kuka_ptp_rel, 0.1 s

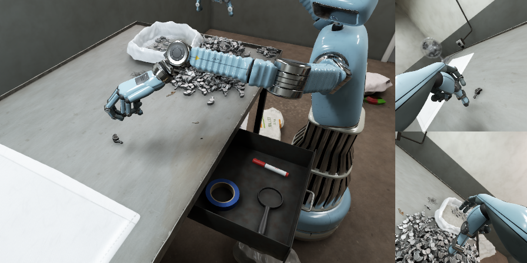R joints 142 36 -69 83 79 -98 77, 564 109 422, 0 0 -100, 100 0 0, 108, tips 16 23 126, 26 155 127, 7 155 127, -10 63 72, -21 61 63. L joints -47 119 63 68 77 -55 52, 615 622 259, 7 -2 -100, -69 -72 -4, 41, tips 16 -59 127, 26 -117 127, 6 -117 127, -9 -63 71, -21 -61 62. Torso joints 202. Camera 128 1111 776, 34 -66 -67, -89 -45 -1

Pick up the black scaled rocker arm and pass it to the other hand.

L: PTP_REL {A1 -4.29, A2 5.78, A3 -1.10, A4 -8.72, A5 4.68, A6 2.00, A7 -0.04}
L: GRIP(38.6)
L: SET_thumb({thumb_x 0.0, thumb_y 1.6, thumb_z -0.2})
L: SET_index({index_x 1.0, index_y -4.2, index_z 0.1})
L: SET_middle({middle_x 0.0, middle_y -4.2, middle_z 0.1})
L: SET_ring({ring_x 0.0, ring_y -1.0, ring_z 2.1})
L: SET_little({little_x 0.0, little_y 0.0, little_z 1.1})
